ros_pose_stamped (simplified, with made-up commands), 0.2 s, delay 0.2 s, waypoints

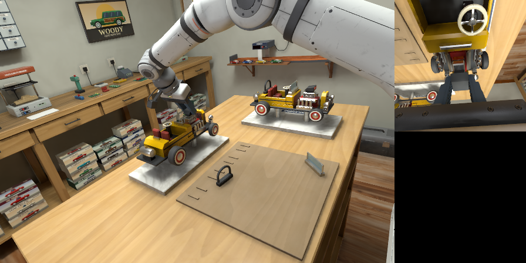R 763 -160 163, 0 -53 -85, 100 0 0, 29. Camera 213 403 451, 62 -66 -43, -77 -62 -15
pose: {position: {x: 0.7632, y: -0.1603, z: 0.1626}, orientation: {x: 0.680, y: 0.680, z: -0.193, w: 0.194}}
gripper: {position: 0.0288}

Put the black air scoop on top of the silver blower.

pose: {position: {x: 0.7629, y: -0.1606, z: 0.1512}, orientation: {x: 0.680, y: 0.680, z: -0.193, w: 0.194}}
gripper: {position: 0.0000}
